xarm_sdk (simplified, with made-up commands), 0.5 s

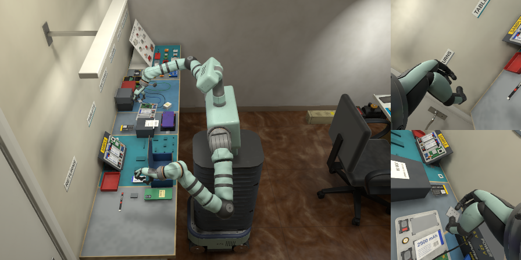R 536 -410 129, -2 7 -100, 84 54 2, 11, tips 14 23 91, 15 54 92, 6 38 53. L 430 401 271, 56 5 -83, -82 17 -54, 12, tips 15 -22 90, 14 -56 92, 6 -37 62. Base. Camera 190 1380 1450, -1 -75 -66, -100 2 0
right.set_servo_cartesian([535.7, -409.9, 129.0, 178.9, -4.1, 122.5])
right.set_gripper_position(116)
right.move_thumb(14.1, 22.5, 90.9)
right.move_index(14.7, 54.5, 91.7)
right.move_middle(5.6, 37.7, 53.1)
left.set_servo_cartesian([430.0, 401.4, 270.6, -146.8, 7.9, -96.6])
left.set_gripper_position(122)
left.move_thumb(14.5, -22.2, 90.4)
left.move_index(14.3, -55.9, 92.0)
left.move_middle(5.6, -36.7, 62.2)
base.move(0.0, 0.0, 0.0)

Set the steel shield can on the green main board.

right.set_servo_cartesian([516.8, -476.2, 90.3, 179.8, -4.8, 101.4])
right.set_gripper_position(0)
right.move_thumb(14.0, 26.7, 89.5)
right.move_index(15.5, 49.8, 89.8)
right.move_middle(5.7, 37.8, 53.1)
left.set_gripper_position(120)
left.move_thumb(14.7, -22.4, 90.5)
left.move_index(14.7, -55.1, 92.0)
left.move_middle(5.7, -36.8, 61.5)
